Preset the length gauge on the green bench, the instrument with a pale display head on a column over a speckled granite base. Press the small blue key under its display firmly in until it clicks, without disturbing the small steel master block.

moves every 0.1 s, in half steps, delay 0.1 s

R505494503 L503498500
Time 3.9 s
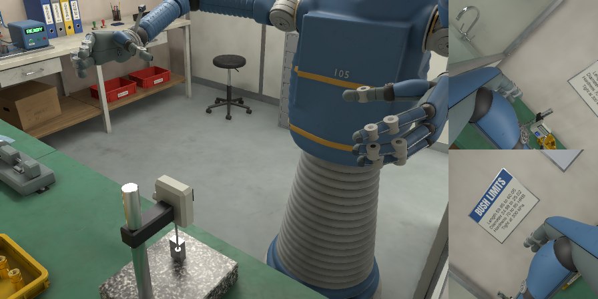C529 R426577525544508411411488455154t526483696i537667699m507668700r478668694e475560694 L575584436404523518515487598154t526517696i537333699m507332700r478331694e650471494

Lt511494502i500495498m500498500
Lt559458501i503476489m500486498r499494498
Lt591411479i506455473m500464493r498481493
L506496501t576374447i508448462m501438473r494454477
Lt512369427i506466472m501445468r494455474
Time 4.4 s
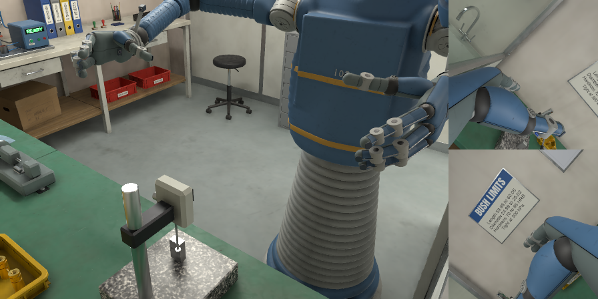C529 R426577525544508410411488455154t526483696i537667699m507668700r478668694e475560694 L575585436404523517515487598124t611451687i541300682m507302695r476316688e649471494

Lt469409445m501468475r495465473
R504494505 Lt471460476i502492491m500488489r497486487
Lt487490496m500500499
Lt497508512i503508507m500549532r501519516
Lt486519522i504521518m501636525r506596534
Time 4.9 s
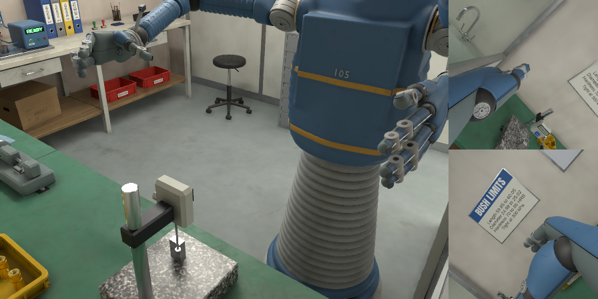C529 R426577525544508411411488455154t526483696i537667699m507668700r478668694e475560694 L575584436404523518515487598044t598340623i546278663m508261668r470273660e650471494

Lt473527524i504536524m501665457r510655488
Lt460525516i503527516m501611410r510631419
L504498499t462509506r504558407
Lt473504499i500506503
Lt479505496m500500489
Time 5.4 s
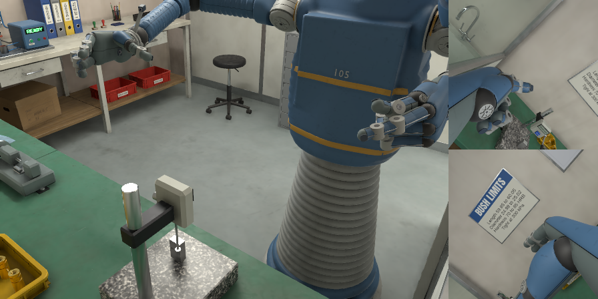C529 R426577525544508411411488455154t526483696i537667699m507668700r478668694e475560694 L576584436404524518515487598000t574370658i551318691m509437612r481440601e650471494

Li499505501m500498492r500500497
L494504505i499504501
L480514513501498502500t499505500
L459528522501496502500
L439538530503494500500e427532501
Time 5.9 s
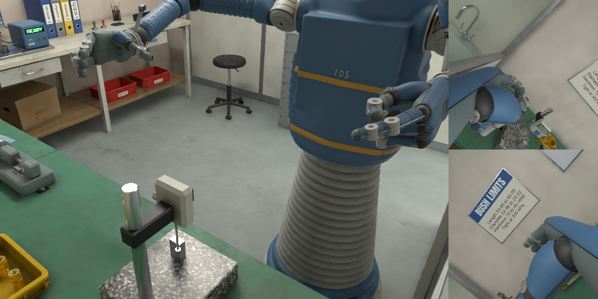C529 R426577525544508411411488455154t526483696i537667699m507668700r478668694e475560694 L573586438404523517514487598000t556375651i550324693m509435603r481440595e648472494

L424546536503494500500e411538509
L414552542503494500500e401544514
L410556545503492500500e401550516
L409558546503492500500e410550515
L409560546504492499500e436548496
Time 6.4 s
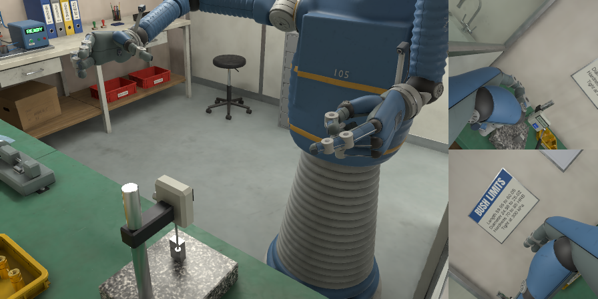C529 R426578525544508411411489455154t526483696i537667699m507668700r478668694e475560694 L553598446403523512509485598000t556376651i550324693m509435603r481440595e629481495

L408558544504492499500e447550488
L409558543504492499500e457552475
L406556543503492498500e451556483
L405556544504492499500e457560475
L403556545504490499500e462568464
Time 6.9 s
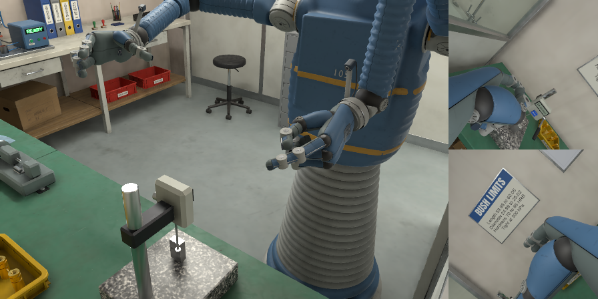C529 R426577525544508410411488455154t526483696i537667699m507668700r478668694e475560694 L530613456403523506502482598000t556376651i550324693m509435603r481440595e616492493

L405556544504490499500e464574460
L406552543504490499500e462580461
L410550540506490498500e457576480
L416546538506490498500e461578480
L429538533504490499500e465570487
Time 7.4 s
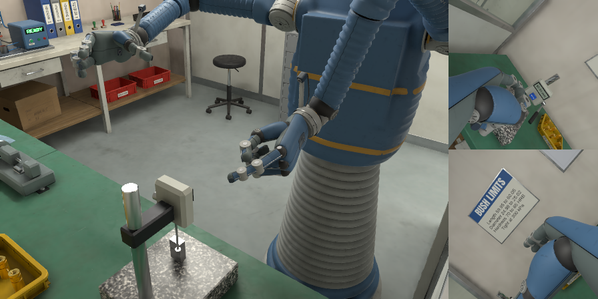C529 R426577525544508410411489455154t526483696i537667699m507668700r478668694e475560694 L507626465403524497492479597000t556376651i550324693m509435603r481440595e607509486

L441530526504492499500e473566485
L456520519503494500500e482556484
L469512512503496500500e491546479
L484506505e495532484
hold
